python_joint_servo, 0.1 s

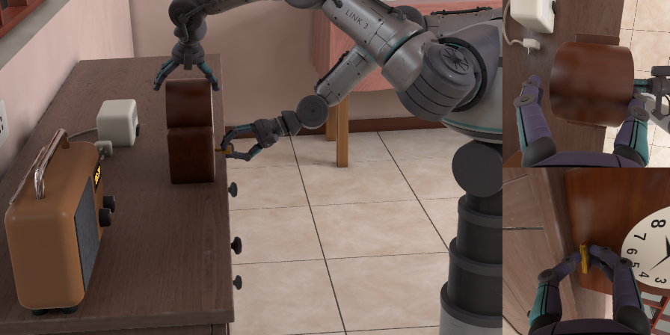R joints 92 -16 40 59 -26 23 -23, 452 170 32, 60 72 -34, 24 25 94, 8, tips 0 -11 96, 8 9 97, -8 9 97. L joints 128 2 -17 59 35 -54 18, 498 222 161, 38 -21 -90, -68 -73 -12, 83, tips 0 54 94, 8 -53 95, -8 -53 95. Torso joints 253. Camera -497 1123 539, 63 -68 -38, -74 -67 -4
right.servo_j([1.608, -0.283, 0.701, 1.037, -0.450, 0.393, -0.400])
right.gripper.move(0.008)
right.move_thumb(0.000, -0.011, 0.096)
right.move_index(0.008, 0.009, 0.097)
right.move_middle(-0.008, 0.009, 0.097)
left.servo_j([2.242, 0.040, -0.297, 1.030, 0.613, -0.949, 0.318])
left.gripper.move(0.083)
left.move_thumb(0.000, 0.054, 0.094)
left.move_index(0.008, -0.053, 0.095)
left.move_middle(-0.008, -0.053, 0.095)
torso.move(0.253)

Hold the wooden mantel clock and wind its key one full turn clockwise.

right.servo_j([1.602, -0.284, 0.704, 1.037, -0.443, 0.401, -0.397])
right.gripper.move(0.000)
right.move_thumb(0.000, -0.005, 0.096)
right.move_index(0.008, 0.006, 0.097)
right.move_middle(-0.008, 0.008, 0.097)
left.servo_j([2.238, 0.041, -0.298, 1.022, 0.611, -0.954, 0.320])
left.move_thumb(0.000, 0.052, 0.094)
left.move_index(0.008, -0.048, 0.097)
left.move_middle(-0.008, -0.048, 0.097)
